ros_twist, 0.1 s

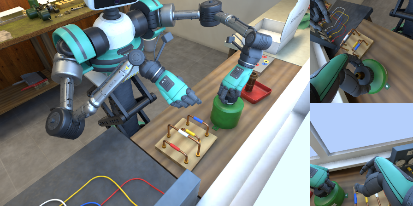R 532 -59 1097, 29 64 -71, 91 -42 1, 17, tips 15 24 124, 15 70 125, 6 44 74, -10 40 66, -21 39 59. L 572 134 1000, 7 25 -97, 23 94 26, 53, tips 17 -13 124, 24 -81 125, 6 -81 125, -10 -43 56, -22 -42 51. Base. Camera 796 -479 1544, -53 49 -69, 71 70 -6

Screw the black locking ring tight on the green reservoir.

right_twist: {linear: {x: 0.000, y: 0.000, z: 0.000}, angular: {x: 0.00, y: 0.00, z: 0.00}}
right_gripper: {position: 0.017}
right_thumb: {thumb_x: 0.000, thumb_y: 0.000, thumb_z: 0.000}
right_index: {index_x: 0.000, index_y: 0.000, index_z: 0.000}
right_middle: {middle_x: 0.000, middle_y: 0.000, middle_z: 0.000}
right_ring: {ring_x: 0.000, ring_y: 0.000, ring_z: 0.000}
right_little: {little_x: 0.000, little_y: 0.000, little_z: 0.000}
left_twist: {linear: {x: -0.007, y: 0.000, z: -0.001}, angular: {x: -0.01, y: 0.02, z: -1.97}}
left_gripper: {position: 0.038}
left_thumb: {thumb_x: -0.006, thumb_y: -0.015, thumb_z: -0.001}
left_index: {index_x: 0.000, index_y: 0.000, index_z: 0.000}
left_middle: {middle_x: 0.000, middle_y: 0.009, middle_z: -0.010}
left_ring: {ring_x: 0.000, ring_y: 0.000, ring_z: 0.000}
left_little: {little_x: 0.000, little_y: 0.000, little_z: 0.000}
cmd_vel: {linear: {x: 0.000, y: 0.000}, angular: {z: 0.00}}
